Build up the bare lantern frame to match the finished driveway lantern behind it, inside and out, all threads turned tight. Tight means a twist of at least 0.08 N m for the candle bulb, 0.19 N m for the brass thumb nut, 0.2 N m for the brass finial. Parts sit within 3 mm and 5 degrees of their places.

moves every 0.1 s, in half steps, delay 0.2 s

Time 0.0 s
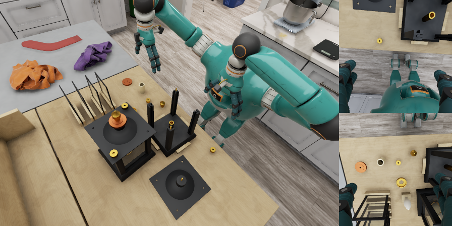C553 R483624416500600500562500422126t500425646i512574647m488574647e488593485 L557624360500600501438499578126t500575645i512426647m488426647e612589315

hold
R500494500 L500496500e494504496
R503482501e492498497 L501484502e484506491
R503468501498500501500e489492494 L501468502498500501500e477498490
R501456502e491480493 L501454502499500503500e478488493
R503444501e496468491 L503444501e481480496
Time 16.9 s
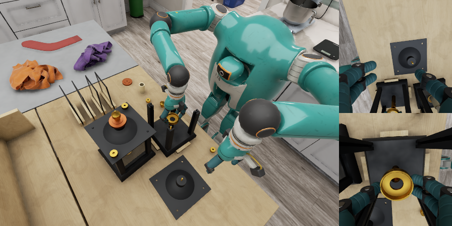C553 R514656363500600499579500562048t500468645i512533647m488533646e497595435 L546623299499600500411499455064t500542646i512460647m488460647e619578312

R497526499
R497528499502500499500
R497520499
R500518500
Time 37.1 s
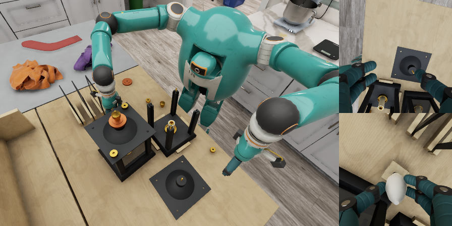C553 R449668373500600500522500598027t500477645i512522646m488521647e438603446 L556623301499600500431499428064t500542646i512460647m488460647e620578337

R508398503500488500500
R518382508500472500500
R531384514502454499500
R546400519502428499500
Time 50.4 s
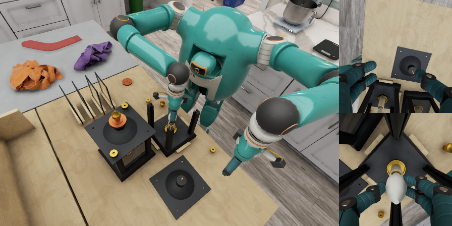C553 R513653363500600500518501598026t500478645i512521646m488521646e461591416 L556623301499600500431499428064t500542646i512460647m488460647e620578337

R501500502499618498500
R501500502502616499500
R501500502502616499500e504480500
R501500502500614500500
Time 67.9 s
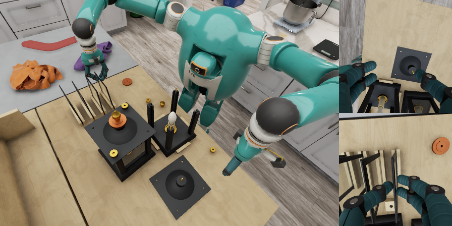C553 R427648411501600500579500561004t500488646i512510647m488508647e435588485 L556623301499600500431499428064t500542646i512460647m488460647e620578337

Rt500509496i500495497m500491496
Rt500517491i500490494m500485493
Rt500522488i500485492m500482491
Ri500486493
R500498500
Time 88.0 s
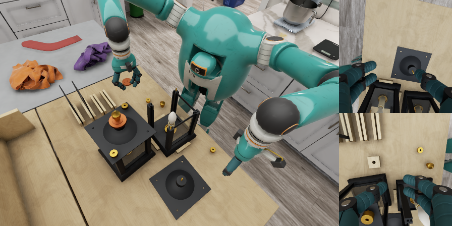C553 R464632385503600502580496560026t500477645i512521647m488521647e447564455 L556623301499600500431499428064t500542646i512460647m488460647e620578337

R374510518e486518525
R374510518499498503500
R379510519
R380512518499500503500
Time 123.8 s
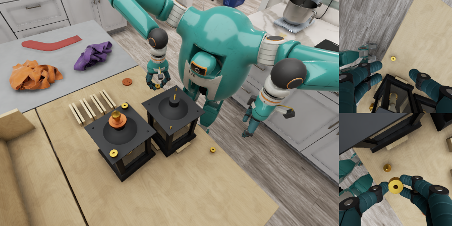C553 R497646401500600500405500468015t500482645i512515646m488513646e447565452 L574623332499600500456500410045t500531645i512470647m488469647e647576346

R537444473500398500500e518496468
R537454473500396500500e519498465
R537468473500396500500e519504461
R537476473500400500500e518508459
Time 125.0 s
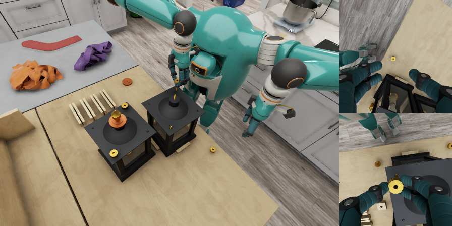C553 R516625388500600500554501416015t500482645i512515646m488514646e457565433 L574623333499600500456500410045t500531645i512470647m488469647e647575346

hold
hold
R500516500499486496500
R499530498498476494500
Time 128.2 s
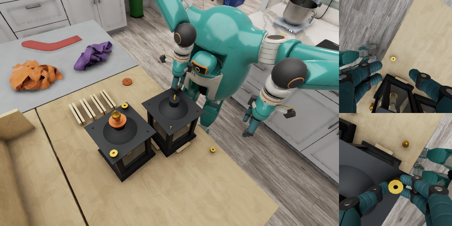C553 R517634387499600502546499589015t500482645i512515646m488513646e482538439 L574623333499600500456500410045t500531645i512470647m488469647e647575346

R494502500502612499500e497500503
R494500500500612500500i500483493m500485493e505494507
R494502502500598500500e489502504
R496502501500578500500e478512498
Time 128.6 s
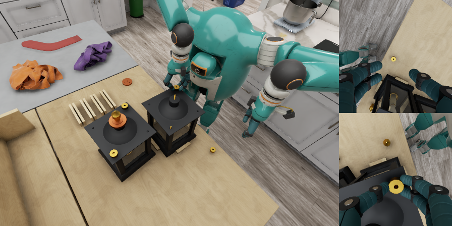C553 R516634387502600502597498525015t500483644i512516647m488514647e485536441 L574623332499600500456500410045t500531645i512470647m488469647e647576346

R496502501500550500500e484510498
hold
hold
R496500501501500502500
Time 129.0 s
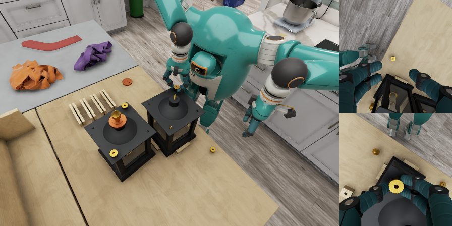C553 R516634387503600501595498468015t500483644i512516647m488514646e482537441 L574622332499600500456500410045t500531645i512470647m488469647e647575346

hold
Rt500517493i500483493m500486494
R496500501499498503500t500508498i500492498m500493498
R497498503497496503500t500499500i500501500m500501500
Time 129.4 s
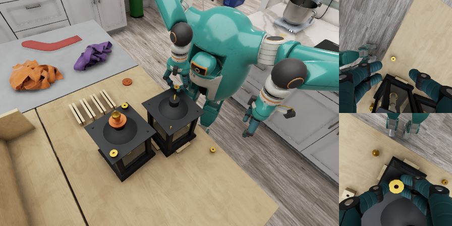C553 R516634387503600501594498465015t500483644i512516647m488514646e482537441 L574623332499600500456500410045t500531645i512470647m488469647e647576346

R497498503497494503500t500498500i500501500m500501500
R496500501499492503500t500497500i500502500m500502500
R498500501501476502500t500496499i500503499m500502499
R500500500500452500500t500496500i500504499m500506499
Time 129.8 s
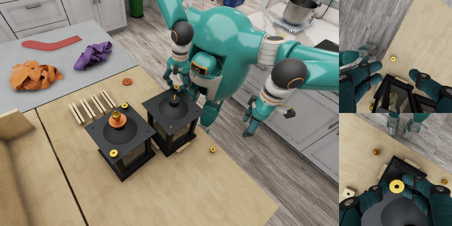C553 R516634387501600499594499467019t500482645i512519647m488517647e483536442 L574623332499600500456500410045t500531645i512470647m488469647e647576346

R500500500500422500500m500506499
R500500500500398500500t500498501i500502500m500505500
R500500500501386502500m500502500
R501500497501384502500t500499501
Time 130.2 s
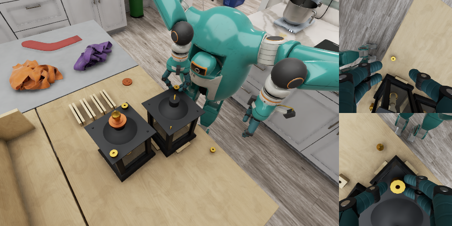C553 R516634387501600499600499501027t500478644i512523647m488521646e479539441 L574623332499600500456500410045t500531645i512470647m488469647e647576346

R501500497500384500500
R502500499500384500500i500499500
R503500501498382501500e475530490
R502500499498382501500
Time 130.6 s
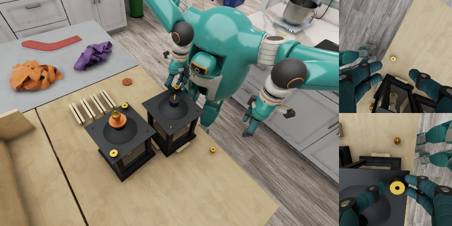C553 R516634387500600500565500576030t500476646i512524647m488523646e470547438 L574623332499600500456500410045t500531645i512470647m488469647e647576346

R502500499500384500500
R503502501500382500500e479532489
R503502501500384500500
R503500501498382501500
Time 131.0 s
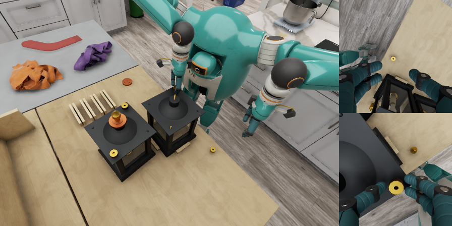C553 R516634387501600500483500599029t500476646i512523647m488523646e464554436 L574623333499600500456500410045t500531645i512470647m488469647e647575346

R501500502498382501500e484528491
R501500502501384502500
R501500502501382502500
R500500500498382501500e486528492
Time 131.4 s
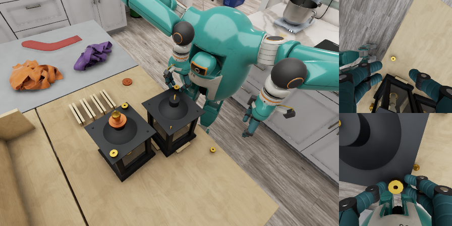C553 R516634387501600499414501551029t500476646i512523647m488523646e460560434 L574623332499600500456500410045t500531645i512470647m488469647e647576346

R501502502500382500500
R501500502500384500500
R500500500500384500500e491526493
R498502501498384501500
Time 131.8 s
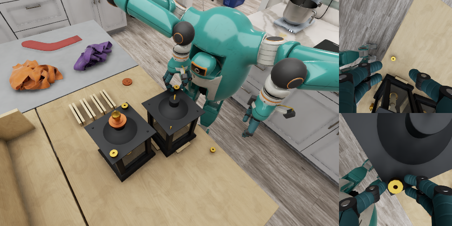C553 R516634388500600500406500466029t500476646i512523647m488523646e457567432 L574623333499600500456500410045t500531645i512470647m488469647e647576346

R499500503498382501500
R498502501500382500500e493526492
R497500499500382500500
R500500500500384500500
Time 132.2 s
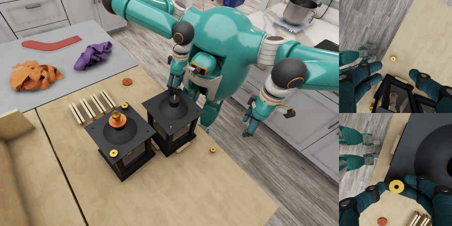C553 R516634388500600499465499406029t500476646i512523647m488523646e455573431 L574623333499600500456500410045t500531645i512470647m488469647e647576346

R500500500498398501500e497520493
R500500500498420501500
R500500500501452502500
R500500500501480502500
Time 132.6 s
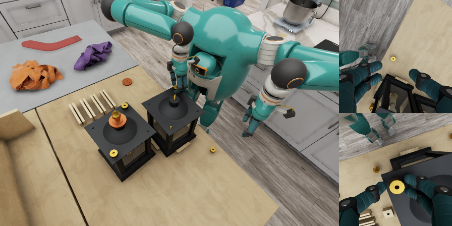C553 R516634388501600499546499411029t500476646i512523647m488523646e453578429 L574623332499600500456500410045t500531645i512470647m488469647e647576346

R500500500500496500500
hold
Rt500502500i500498500m500499501 L500500500
R500500500500502500500t500505500i500495500m500496501
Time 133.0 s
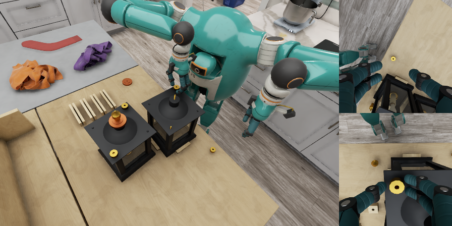C553 R516634388500600500565500424029t500476646i512523647m488523646e453579428 L574623332499600500456500410045t500531645i512470647m488469647e647576346

R501500497500504500500t500505500m500496500
R502500499500504500500t500505500i500495500m500494500
R500500500500504500500t500505500i500495500m500494500
R500500500500506500500t500505500i500495500m500495500
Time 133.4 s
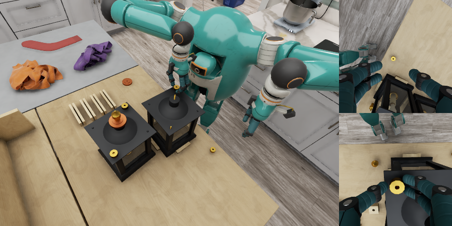C553 R516634388500600500563500423023t500480646i512519647m488521647e453579428 L574623332499600500456500410045t500531645i512470647m488469647e647576346

R500500500500506500500t500500499i500499500m500494500
R500502500500522500500t500508497i500494498m500494498
R500502500500546500500t500519491i500486494m500487494
R500500500502576499500t500524488i500482492m500483492e505480507
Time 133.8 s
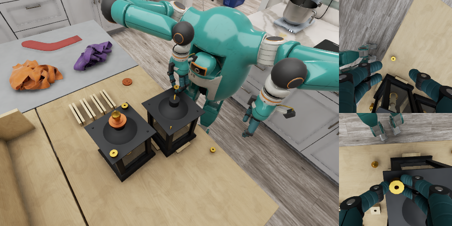C553 R516634388500600500561499420017t500482646i512517647m488517647e453579428 L574623332499600500456500410045t500531645i512470647m488469647e647576346

R500500500502600499500t500520491i500486494m500487494
R502500499500612500500i500486494m500486494
R502500499500618500500e507472508
R502498499500618500500
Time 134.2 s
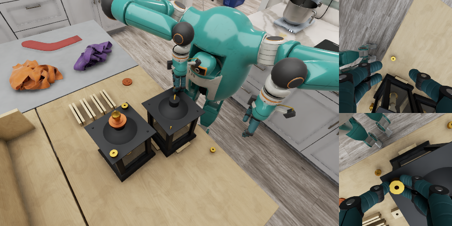C553 R516634388500600500513500401014t500484645i512515646m488515646e454576429 L574622332499600500456500410045t500531645i512470647m488469647e647575346

R500498500500618500500
R499500498500618500500e510470509
R499500498501618497500t500520491i500485494
R499498498501618497500
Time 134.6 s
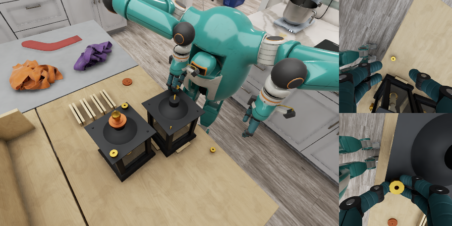C553 R516634388500600500432500426014t500484645i512515646m488515646e456570431 L574623332499600500456500410045t500531645i512470647m488469647e647576346

R499498498500616500500i500486495e514470508
R499500498500618500500t500522490i500484494m500485494
R497500499500618500500t500524488i500482493m500483493e517466511
R497498499502618499500t500522490i500484494m500484494
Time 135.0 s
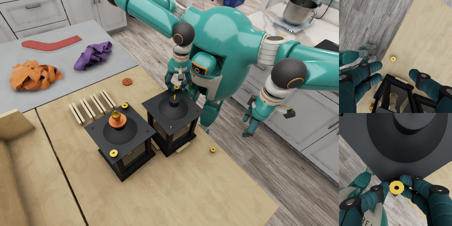C553 R517634387501600500400501504014t500484645i512515646m488515646e458564433 L574623332499600500456500410045t500531645i512470647m488469647e647576346

R497498499502618499500t500524488i500483493m500483493
R497498499500616500500t500525487i500482492m500482492e517470511
R497498499500616500500t500521490i500485494m500486494
R496498501500616500500t500523489i500484493m500484493e520466514
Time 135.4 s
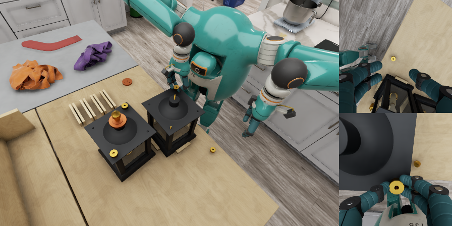C553 R516634387501600500440500580014t500484645i512515646m488515646e462558434 L574623332499600500456500410045t500531645i512470647m488469647e647576346

R496500501500616500500i500482493m500483493
R496500501500616500500i500484493m500484493e527464513
R496498501500618500500t500525487i500481492m500482492
R498498501500616500500t500526486i500480491m500480491
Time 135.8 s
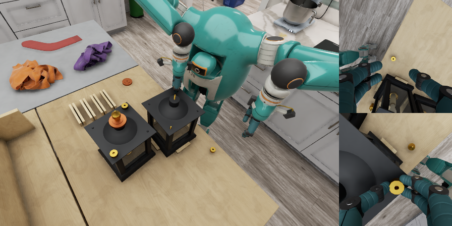C553 R516634387500600500521500598014t500484645i512515646m488515646e466551437 L574623332499600500456500410045t500531645i512470647m488469647e647576346

R498498501499618498500e535464512
R498498501499618498500t500523489i500483493m500483493
R498498501500614500500t500520491i500484494m500484494
R498498501500600500500t500523489i500482493m500482493
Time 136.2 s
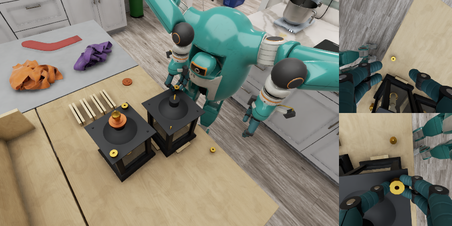C553 R516634387501600500589500546013t500485645i512515646m488515646e473544439 L574623332499600500456500410045t500531645i512470647m488469647e647576346

R498498501500580500500t500526487i500480491m500480491
R498498501500550500500i500479491
Rm500479491
R499498498
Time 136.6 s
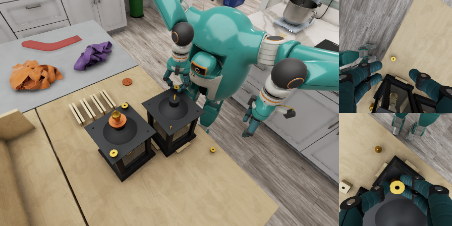C553 R516634388500600500597499474013t500485645i512515646m488516647e481538441 L574623332499600500456500410045t500531645i512470647m488469647e647575346

hold
Rt500523489i500481492m500481492
Rt500511496i500491497m500491497
R499498498500496500500t500499500i500501500m500501500
R499498498500494500500t500498500i500502500m500502500
R499498498500492500500t500498500i500503500m500503500
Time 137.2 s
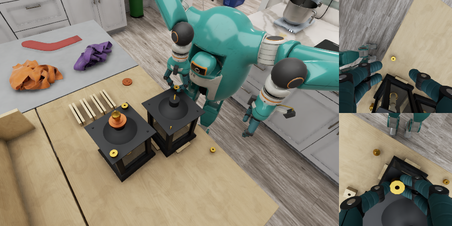C553 R516634388501600500594499465014t500485645i512516647m488516647e482537441 L574623333499600500456500410045t500531645i512470647m488469647e647575346

R499498498500476500500t500497500i500503500m500503500
R499500498500452500500t500494500i500505500m500506500
R500502500500424500500i500505500m500504500
R500500500501400502500i500503500e468526489
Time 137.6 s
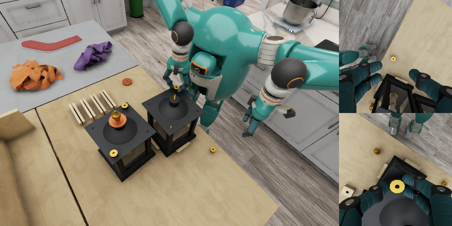C553 R516634387501600500597499474020t500482645i512520647m488519647e480538441 L574623332499600500456500410045t500531645i512470647m488469647e647575346

R502500499499386503500
R502500499498382501500
R502502499500382500500
R502500499500384500500e474530488
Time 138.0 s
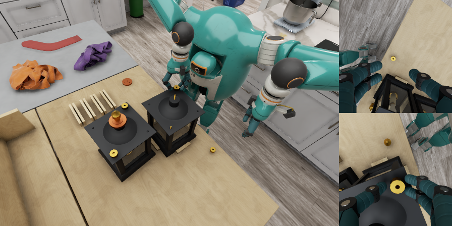C553 R516634387500600499591500541029t500477645i512524647m488523647e474543439 L574623332499600500456500410045t500531645i512470647m488469647e647575346

R502500499500382500500
R503500501501384502500
R502498499498384501500
R500502500500384500500e479530491
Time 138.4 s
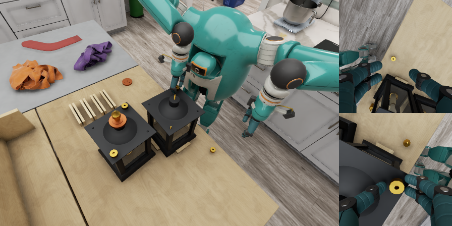C553 R516634387501600500526500596029t500476645i512524647m488523647e466551437 L574623332500600501456500410045t500531645i512470647m488469647e647576346

R501502502500382500500
R503500501498382501500
R503500501498382501500e484528491
R501500502500382500500
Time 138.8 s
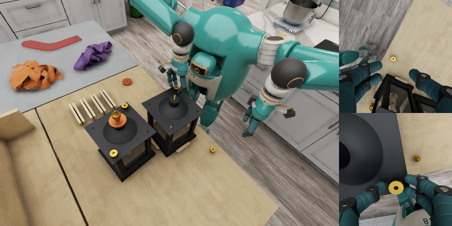C553 R516634387501600500443501582029t500476645i512524647m488523647e462557435 L574623333499600500456500410045t500531645i512470647m488469647e647576346

R501500502501384502500
R501500502498384501500e487526494
R501500502498382501500
R499500503500382500500
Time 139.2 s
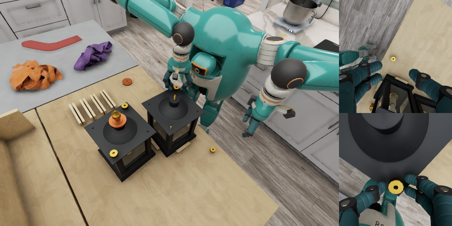C553 R516634387500600500400500509029t500476645i512524647m488523647e458564433 L574623332499600500456500410045t500531645i512470647m488469647e647576346

R500502500500382500500e490528491
R500502500498382501500
R499500503499384503500
R498500501501384502500e493526492
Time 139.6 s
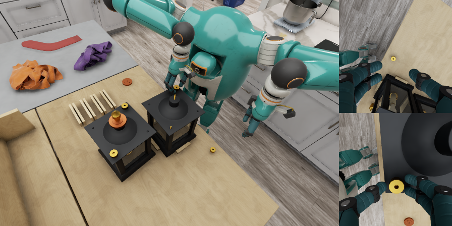C553 R516634387501600500429500429029t500476645i512524647m488523647e456570431 L574623332499600500456500410045t500531645i512470647m488469647e647576346

R497500499500382500500
R500500500500382500500
R500502500500398500500e495520493
R500500500500420500500
